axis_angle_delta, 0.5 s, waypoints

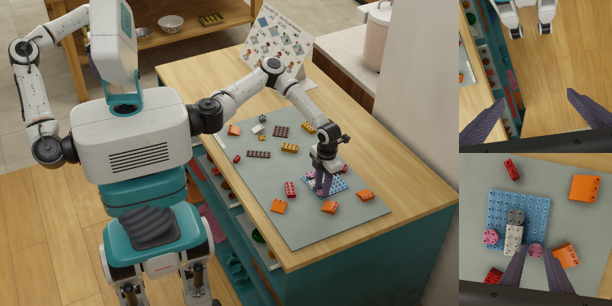R -61 -611 844, 0 0 -100, -99 -14 0, 35. L 440 -6 1172, 0 0 -100, 0 100 0, 128. Base. Camera -1179 69 2165, 71 -22 -67, -32 -95 -3

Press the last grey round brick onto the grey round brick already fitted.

right position: 7.4 0.7 2.8; rotation: 1.00 0.05 0.05 0.2; gripper: 4.5
left position: 0.0 -0.1 0.0
base: 0.1 0.0 0.0
